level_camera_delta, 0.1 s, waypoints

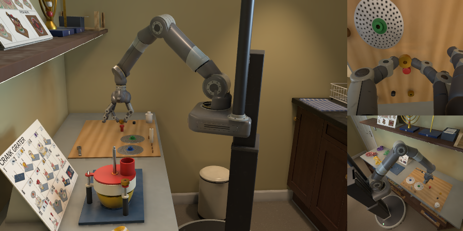R -291 564 1820, -1 100 0, -100 -1 3, 23, tips 0 -25 176, 30 94 176, 0 22 178, -30 95 176. Base. Camera 672, 1 28 96, 100 -3 0

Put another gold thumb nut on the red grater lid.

R516490416500500500485t500506498i500500500m500491497r500501500
